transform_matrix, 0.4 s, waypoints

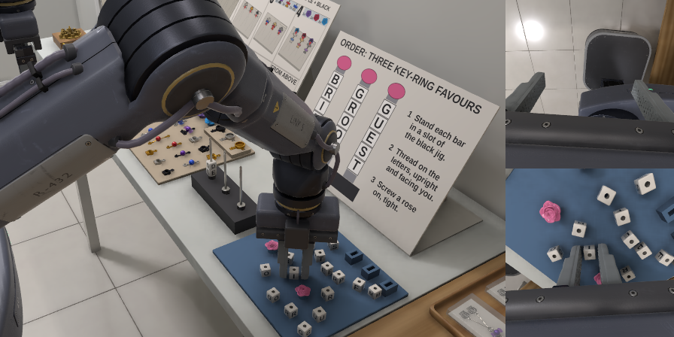R 548 -123 23, 0 0 -100, 87 -50 0, 20. L 262 217 230, 0 0 -100, 0 -100 0, 110. Base. Camera 230 -654 615, 35 75 -56, 91 -42 0
right matrix: 0.501 0.865 0.000 0.548 0.865 -0.501 0.001 -0.123 0.001 -0.001 -1.000 0.023; gripper: 0.020
left matrix: 1.000 0.000 -0.002 0.262 0.000 -1.000 0.000 0.217 -0.002 0.000 -1.000 0.230; gripper: 0.110
base: 0.000 0.000 0.000

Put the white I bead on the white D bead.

right gripper: 0.009
left matrix: 1.000 0.000 -0.001 0.262 0.000 -1.000 0.000 0.217 -0.001 0.000 -1.000 0.230
